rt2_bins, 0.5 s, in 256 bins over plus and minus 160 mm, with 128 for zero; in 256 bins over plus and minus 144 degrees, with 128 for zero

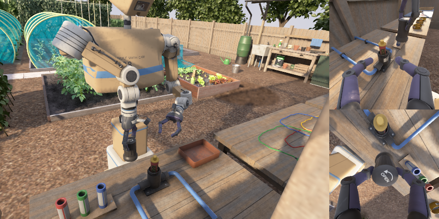R 365 -180 228, 1 0 -100, 65 -76 0, 44, tips 0 -29 145, 0 32 146. L 354 30 206, 47 -81 -35, -87 -50 -1, 52, tips 0 35 146, 0 -34 147. Base. Camera 973 -485 730, -70 56 -44, 60 80 6

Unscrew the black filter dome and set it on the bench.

0 100 97 37 128 128 121 196 128 128 128 128 128 128 128 128 128 128 128 128 149 128 128 128 128 128 128 128 128 128
